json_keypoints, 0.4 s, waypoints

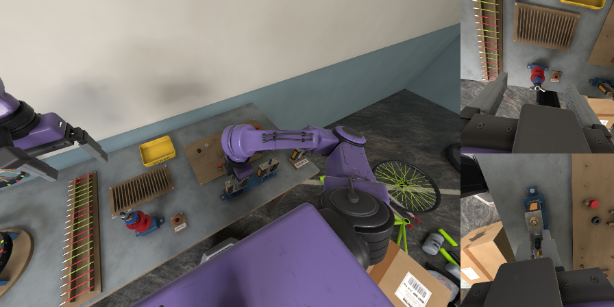R 325 -167 116, 0 0 -100, 100 3 0, 18. L 443 201 312, 0 0 -100, 0 -100 0, 94. Base. Head -27 55. Camera 115 -33 620, 52 -26 -82, -45 -89 0
{"right": {"points": [325.5, -167.3, 236.3, 306.4, -167.7, 116.3, 344.3, -166.6, 116.2]}, "left": {"points": [442.5, 201.2, 432.3, 442.5, 144.2, 312.2, 442.6, 258.2, 312.3]}, "base": [0.0, 0.0, 0.000], "head": [-0.470, 0.953]}

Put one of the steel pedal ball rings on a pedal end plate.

{"right": {"points": [326.3, -167.6, 236.1, 299.9, -168.4, 116.1, 352.4, -166.8, 116.0]}, "left": {"points": [443.4, 201.3, 433.0, 443.4, 144.3, 313.0, 443.5, 258.3, 313.0]}, "base": [-0.8, 0.0, 0.000]}
